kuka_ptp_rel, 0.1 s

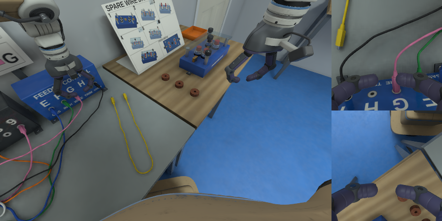R joints 154 33 -125 113 -74 45 71, 346 -277 175, 0 0 -100, 0 100 0, 22, tips 0 -20 129, 0 19 130. L joints 125 5 -137 64 -71 46 88, 492 240 72, -5 7 -100, -60 80 9, 22, tips 0 20 130, 0 -19 131. Torso joints 374. Base. Camera 109 -13 414, 59 -11 -80, -18 -98 0

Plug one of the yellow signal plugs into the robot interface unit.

R: GRIP(22.5)
L: PTP_REL {A1 0.01, A2 -1.18, A3 1.40, A4 0.42, A5 0.89, A6 -0.60, A7 -0.71}
L: GRIP(23.1)
